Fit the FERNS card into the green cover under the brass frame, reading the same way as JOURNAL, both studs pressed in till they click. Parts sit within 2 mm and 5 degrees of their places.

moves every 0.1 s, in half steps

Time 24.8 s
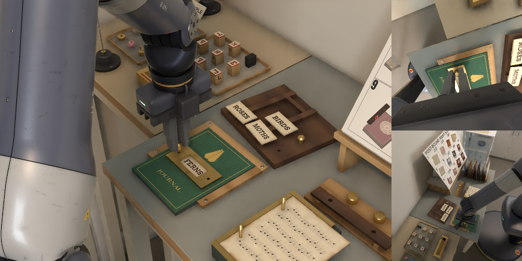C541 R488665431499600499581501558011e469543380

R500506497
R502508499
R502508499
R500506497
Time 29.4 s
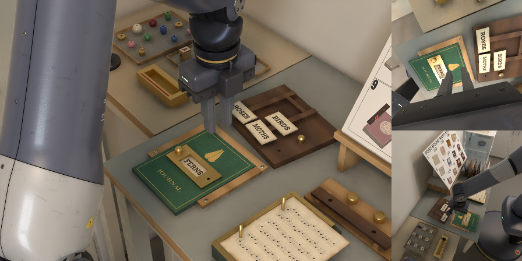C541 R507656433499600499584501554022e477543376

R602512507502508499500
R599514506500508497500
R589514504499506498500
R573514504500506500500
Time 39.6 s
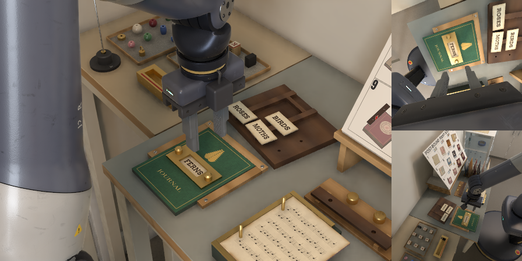C541 R499647415500600500581500559045e468533360

R500488497
hold
hold
hold
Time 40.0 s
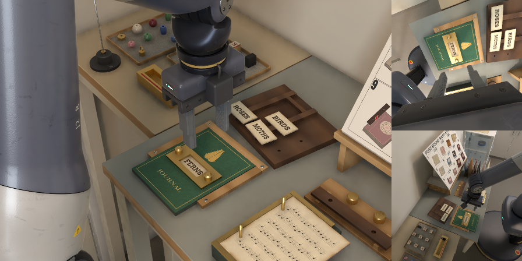C541 R499646415500600500581500559050e468533359

hold
hold
hold
hold
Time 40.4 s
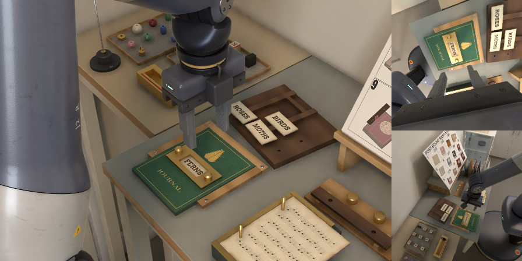C541 R499646415500600499581501559050e468533359

hold
hold
hold
hold
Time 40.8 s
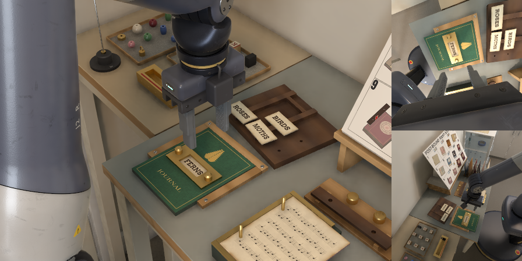C541 R499646415500600499581501559050e468533359

done
